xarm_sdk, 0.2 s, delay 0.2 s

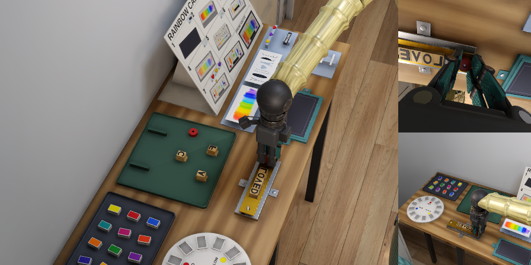R 569 -14 45, 0 0 -100, 7 -100 0, 20. Camera 130 1000 1472, 35 -53 -77, -86 -51 -3
arm.set_servo_cartesian([568.7, -14.0, 44.6, -179.9, -0.1, 4.1])
arm.set_gripper_position(150)

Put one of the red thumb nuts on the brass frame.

arm.set_servo_cartesian([568.9, -14.2, 43.5, -180.0, -0.1, -46.3])
arm.set_gripper_position(76)
